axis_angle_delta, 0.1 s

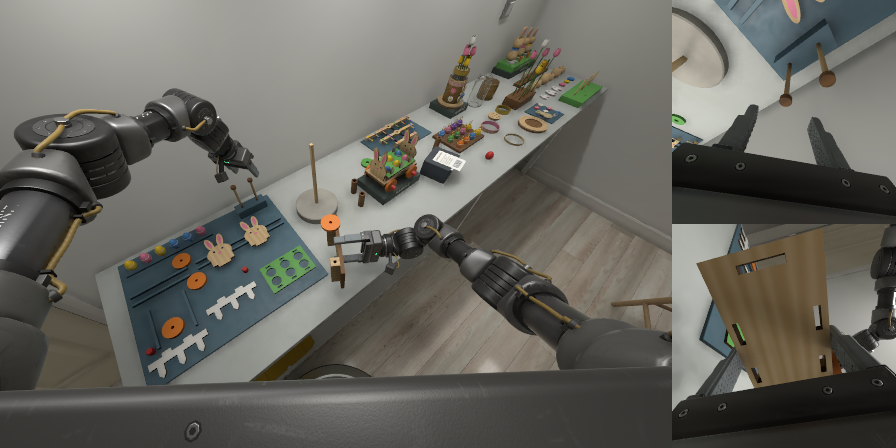R 488 -20 119, -8 100 0, -1 0 100, 99. L 756 274 188, 36 -10 -93, 26 96 0, 63. Base. Camera 124 -2 749, 59 -2 -81, -3 -100 0

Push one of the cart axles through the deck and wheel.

right position: 0.0 0.0 0.1; rotation: 0.98 -0.20 0.04 0.1; gripper: 8.9
left position: 0.1 -0.1 -1.0; rotation: 0.67 0.02 -0.74 0.1; gripper: 3.2
base: 0.0 0.0 0.0
